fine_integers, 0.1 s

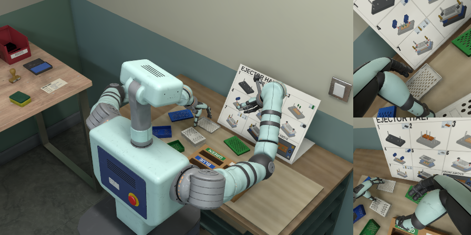R 554 18 263, -43 72 -55, 78 -1 -62, 46, tips 13 10 104, 18 69 105, 4 68 105. L 569 242 69, 0 -11 -99, -100 6 0, 81, tips 13 8 104, 18 -86 105, 3 -86 105. Base. Camera -638 -813 1353, 55 56 -62, 70 -71 -2
55357,1766,26303,-17335,-12721,-1170,4564,1281,1018,10436,1800,6855,10531,359,6828,10509,56898,24157,6877,21038,-22242,1174,8060,1280,797,10398,1759,-8618,10524,330,-8620,10529,0,0,0

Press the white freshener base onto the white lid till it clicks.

55307,1849,26353,-17343,-12726,-1172,4604,1281,969,10447,1796,6877,10532,358,6849,10513,52518,23671,7735,19583,-22206,2305,8040,1260,729,10416,1749,-8557,10551,336,-8558,10525,2,6,-1
